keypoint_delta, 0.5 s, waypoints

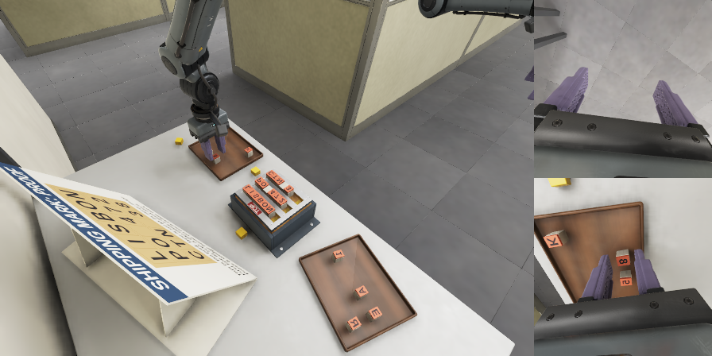R -160 510 563, 0 100 0, -72 0 -69, 34. L 665 344 608, 0 100 0, 50 0 87, 94. Camera 561, -1 74 67, 100 2 0

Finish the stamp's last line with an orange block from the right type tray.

R501519500500500500501500500 L500500500
